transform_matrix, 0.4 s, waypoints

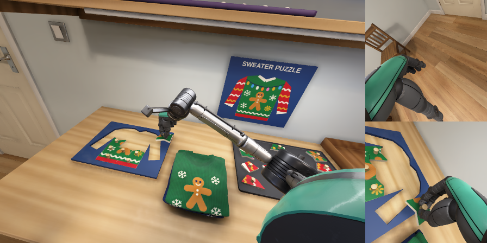R 560 -285 107, 0 0 -100, 99 -16 0, 5, tips 16 36 124, 24 56 126, 6 57 125, -10 40 62, -22 40 56. L 300 520 167, 1 -1 -100, -91 -41 0, 96, tips 15 12 123, 21 -106 124, 4 -106 125, -13 -107 122, -28 -104 102. Base. Head -34 27. Camera 142 -52 494, 66 -50 -56, -55 -83 8
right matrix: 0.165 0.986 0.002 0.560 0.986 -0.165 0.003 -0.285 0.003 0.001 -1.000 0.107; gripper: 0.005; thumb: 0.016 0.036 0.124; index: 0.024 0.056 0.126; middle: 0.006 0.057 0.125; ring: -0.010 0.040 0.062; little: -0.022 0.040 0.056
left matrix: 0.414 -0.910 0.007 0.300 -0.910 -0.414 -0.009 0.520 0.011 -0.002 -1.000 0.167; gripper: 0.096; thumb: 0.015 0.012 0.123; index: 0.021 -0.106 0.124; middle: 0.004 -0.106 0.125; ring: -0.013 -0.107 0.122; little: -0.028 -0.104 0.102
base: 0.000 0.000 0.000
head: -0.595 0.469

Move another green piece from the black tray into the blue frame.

right matrix: 0.165 0.986 0.008 0.619 0.986 -0.165 0.001 -0.207 0.003 0.008 -1.000 0.082; gripper: 0.001; thumb: 0.016 0.040 0.123; index: 0.023 0.053 0.125; middle: 0.006 0.055 0.124; little: -0.021 0.040 0.056
left matrix: 0.414 -0.910 0.007 0.300 -0.910 -0.414 -0.010 0.520 0.012 -0.002 -1.000 0.166
